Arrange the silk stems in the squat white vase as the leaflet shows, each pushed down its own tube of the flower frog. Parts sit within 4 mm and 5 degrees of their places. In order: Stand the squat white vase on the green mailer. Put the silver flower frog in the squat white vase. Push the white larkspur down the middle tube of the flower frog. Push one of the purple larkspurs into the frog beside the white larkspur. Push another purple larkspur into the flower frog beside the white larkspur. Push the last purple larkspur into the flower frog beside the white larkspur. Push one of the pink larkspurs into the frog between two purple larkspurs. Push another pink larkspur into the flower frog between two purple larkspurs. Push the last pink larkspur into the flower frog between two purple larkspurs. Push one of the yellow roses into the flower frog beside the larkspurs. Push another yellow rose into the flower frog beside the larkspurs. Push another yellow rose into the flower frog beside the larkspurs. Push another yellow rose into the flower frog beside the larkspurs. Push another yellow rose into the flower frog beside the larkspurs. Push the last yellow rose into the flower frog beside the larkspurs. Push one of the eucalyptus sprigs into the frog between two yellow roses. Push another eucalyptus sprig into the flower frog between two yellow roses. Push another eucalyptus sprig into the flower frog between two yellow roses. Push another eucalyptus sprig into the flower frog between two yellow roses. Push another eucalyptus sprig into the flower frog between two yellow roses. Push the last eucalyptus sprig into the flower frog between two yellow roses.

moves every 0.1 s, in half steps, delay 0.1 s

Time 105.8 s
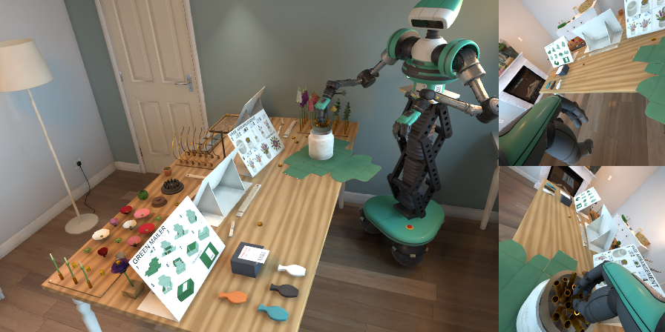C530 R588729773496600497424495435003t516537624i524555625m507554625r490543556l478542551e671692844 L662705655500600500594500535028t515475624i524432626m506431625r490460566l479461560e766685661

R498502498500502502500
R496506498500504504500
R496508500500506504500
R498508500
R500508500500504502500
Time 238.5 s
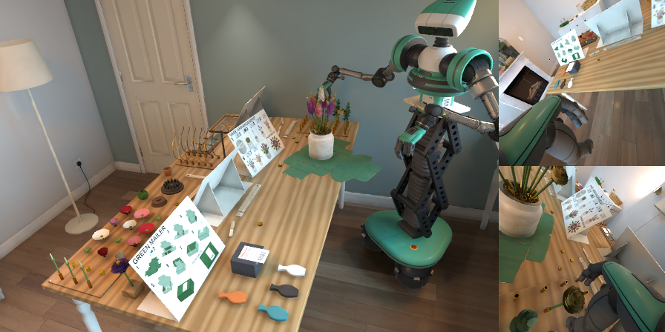C530 R607733868501600501407501463063t515508624i524586625m506586625r490540566l479539560e688685823 L649705610500600500595500532028t515475624i524432626m506431625r490460566l479461560e753684613

R500522498t500505500i500494500m500495500
Rt500504500i500495500m500495500
R500500500t500504500i500495500m500495500
Rt500504500i500496500m500495500
Rt500504500i500496500m500495500
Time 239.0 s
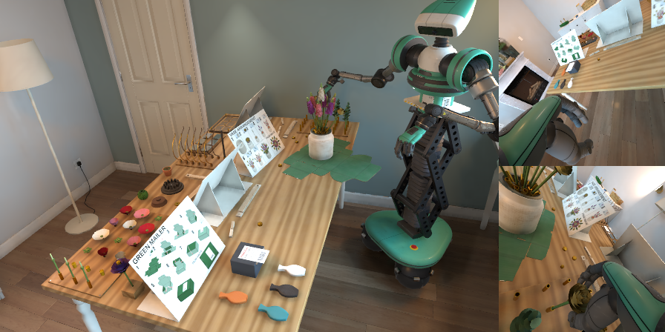C530 R607738868501600501407501463046t515516624i524576625m506578625r490540566l479539560e687686822 L649705610500600500595500532028t515475624i524432626m506431625r490460566l479461560e753684613

Rt500499500i500496500m500495500
Rt499500500i500501501m500499500
Rt500508499i500499500m500497499r500500499l500500499
Rt501517497i499495499m500495498r500500497l501500497
R502496500t502520496i499492498m500491497
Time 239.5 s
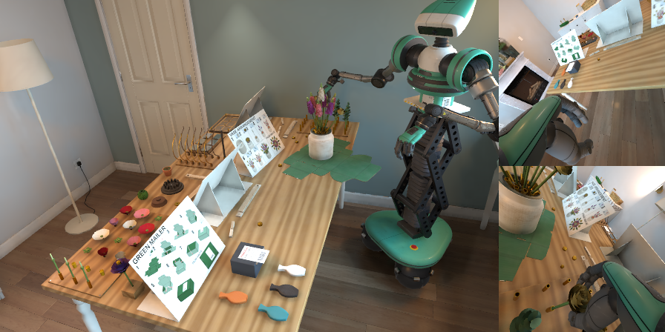C530 R606738868501600501407501463042t515518624i524574626m506575626r490540565l478539559e687686822 L649705610500600500595500532028t515475624i524432626m506431625r490460566l479461560e753684613

R500482500r500500497l501501497
R500468500t501518496i499491498m500489497r500500497l501501497
R500454502
R500446502r500500497l500500498
R500450500r500501497l500500498
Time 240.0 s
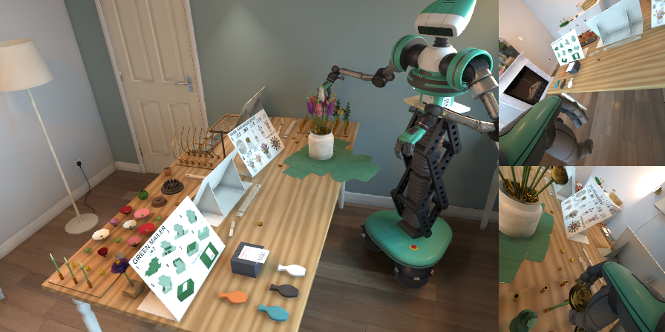C530 R606729868501600501407501463039t516519624i524573625m506574625r490540560l479540554e689685823 L649705610500600500595500532028t515475624i524432626m506431625r490460566l479461560e753684613

R500464500
R500480500r500501498l500501498
hold
hold
Rt500518496r500501499l500501499
R500498498502500500500
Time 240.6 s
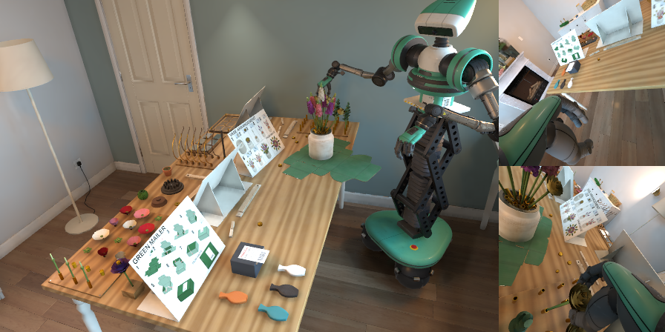C530 R607724868501600501407501463039t516519624i524573625m506574625r490541557l479541552e689684824 L649705610500600500595500532028t515475624i524432626m506431625r490460566l479461560e753684613

R503484490502498500500
R510470477504494500500r499501499
R519460452504488498500
R527460430502484496500
R534462413502484496500
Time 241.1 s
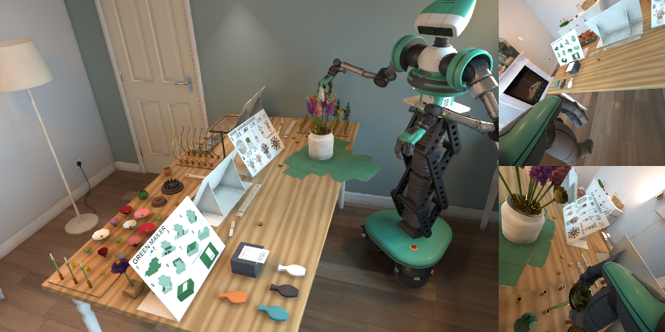C530 R609717860502600504410503457039t515519624i524573625m506574625r490542556l478542551e695687822 L649705610500600500595500532028t515475624i524432626m506431625r490460566l479461560e753684613

R535466405502484496500
R533472401500482494500
R533476401498482494500
R533478399498482494500
R531478399498482494500e531506490
